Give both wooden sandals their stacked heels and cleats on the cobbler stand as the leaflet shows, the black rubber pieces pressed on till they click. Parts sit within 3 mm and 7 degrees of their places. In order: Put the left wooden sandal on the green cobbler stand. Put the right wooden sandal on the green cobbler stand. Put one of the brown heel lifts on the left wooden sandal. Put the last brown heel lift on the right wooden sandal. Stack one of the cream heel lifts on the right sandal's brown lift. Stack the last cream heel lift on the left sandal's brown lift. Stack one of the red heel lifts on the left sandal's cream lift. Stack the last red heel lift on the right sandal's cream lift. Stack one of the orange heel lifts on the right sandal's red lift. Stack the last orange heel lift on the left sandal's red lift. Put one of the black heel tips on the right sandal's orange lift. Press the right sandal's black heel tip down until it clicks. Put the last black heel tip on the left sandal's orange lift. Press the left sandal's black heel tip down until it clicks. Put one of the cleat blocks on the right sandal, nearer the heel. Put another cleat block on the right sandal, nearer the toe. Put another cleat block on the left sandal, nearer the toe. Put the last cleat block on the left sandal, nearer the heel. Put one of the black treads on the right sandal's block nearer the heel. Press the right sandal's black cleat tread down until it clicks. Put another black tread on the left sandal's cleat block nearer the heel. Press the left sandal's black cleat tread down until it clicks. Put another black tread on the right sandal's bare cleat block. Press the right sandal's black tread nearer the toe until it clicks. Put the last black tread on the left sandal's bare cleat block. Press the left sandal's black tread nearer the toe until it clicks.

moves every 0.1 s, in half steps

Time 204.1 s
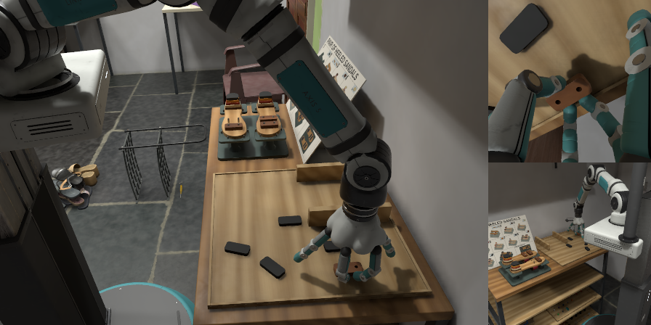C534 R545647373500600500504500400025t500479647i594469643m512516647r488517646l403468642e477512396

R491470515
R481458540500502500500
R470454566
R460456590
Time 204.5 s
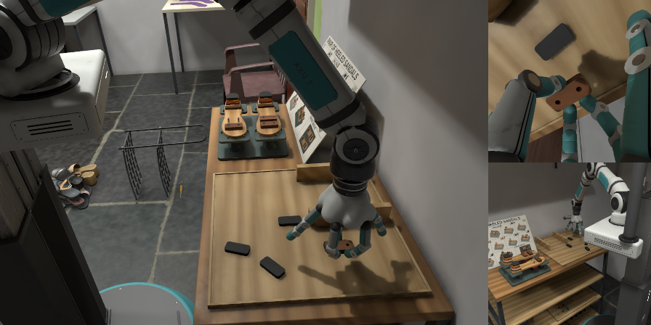C534 R541638384500600500503500400025t500479647i594470644m512516647r488517646l404468642e475502401

R453462602
R452468609
R451472610
R451476610
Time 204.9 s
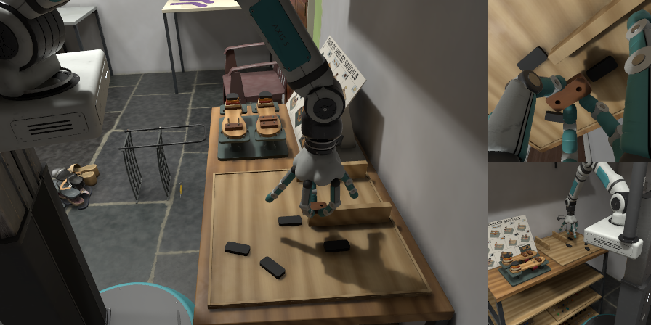C534 R533633404500600500503500400025t500479647i594470644m512516647r488517646l404468642e470489413

R451480610t500508496m498493497r500495499
R451482610
R450484612
R450486612502502501500
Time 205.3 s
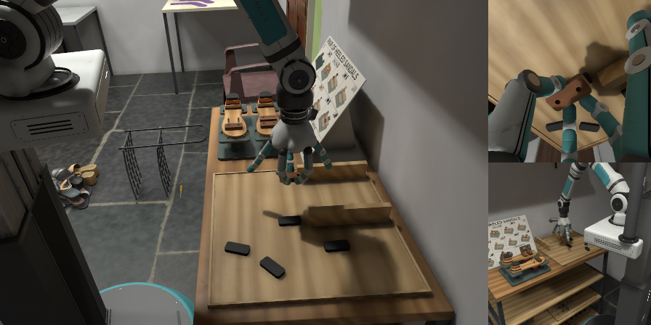C534 R521629432500600499502499400025t500479647i594470644m512516647r488517646l404468642e465482426

R449488609
R449488609
R451490610
R451492610
